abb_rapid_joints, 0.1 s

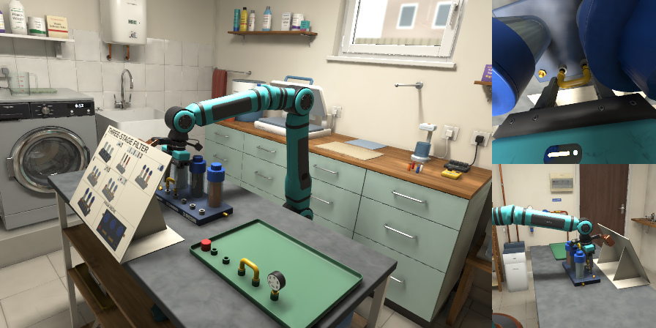R joints -29 5 96 1 71 -10, 644 335 944, 11 9 -99, -63 78 0, 60. Base. Camera 528 1410 1378, -13 -94 -31, -99 11 7
MoveAbsJ [-29.5,4.6,96.5,1.3,70.8,-10.0], vmax, fine, tool0;
g_MoveTo 59.9;
Set_base [0.0,0.0,0.0];

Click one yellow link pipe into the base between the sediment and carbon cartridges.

MoveAbsJ [-29.5,4.7,97.1,1.3,70.1,-10.0], vmax, fine, tool0;
g_MoveTo 50.2;
Set_base [0.1,0.0,0.0];
